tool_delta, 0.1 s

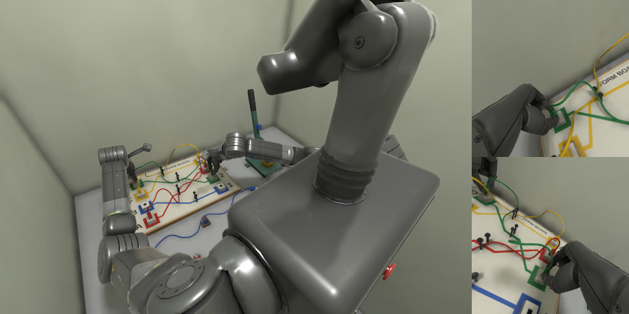R -88 612 667, -12 99 -1, -54 -6 84, 1, tips 17 35 124, 16 58 125, 7 45 63, -11 43 56, -22 42 51. L -398 613 626, 7 99 8, 56 3 -83, 1, tips 17 -36 124, 16 -58 125, 6 -45 63, -10 -43 56, -22 -42 51. Base. Camera 674, 1 63 78, 100 -1 0

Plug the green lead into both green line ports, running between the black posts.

R496496505494501514499t499511496i501489496m500501501r500500500l500500500 L496504507506502486499t498488496i502512496m500500500r500500500l500500500 B500500500
